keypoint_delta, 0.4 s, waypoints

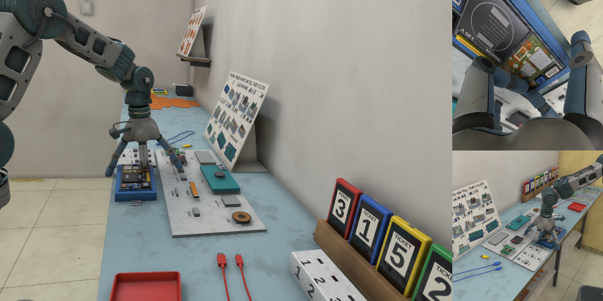R -201 369 866, 11 99 3, -27 0 96, 5, tips 0 -12 128, 101 0 155, 0 13 128, -100 0 155. Camera 389, 3 31 95, 99 -11 0

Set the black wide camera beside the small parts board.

R500493500499500505502500495t500503497i498500500m500494495r502500501
